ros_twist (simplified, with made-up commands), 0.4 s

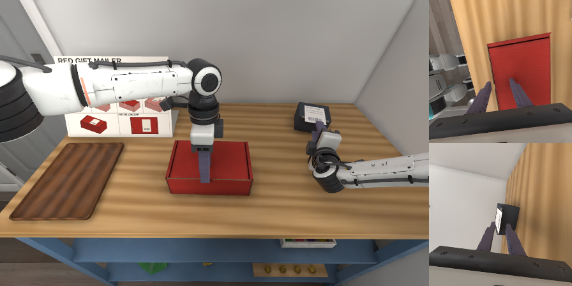R 677 -370 933, 93 -31 -17, -16 5 -99, 30. L 481 25 946, -11 0 -99, 99 -3 -11, 53. Base. Head 0 44. Camera 151 0 1369, 72 0 -69, 0 -100 0

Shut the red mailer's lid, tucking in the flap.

right_twist: {linear: {x: 0.003, y: 0.002, z: -0.003}, angular: {x: 0.00, y: 0.00, z: 0.00}}
right_gripper: {position: 0.030}
left_twist: {linear: {x: 0.000, y: 0.000, z: 0.000}, angular: {x: 0.00, y: 0.00, z: 0.00}}
left_gripper: {position: 0.053}
cmd_vel: {linear: {x: 0.000, y: 0.000}, angular: {z: 0.000}}
head: {pan: 0.00, tilt: 0.00}
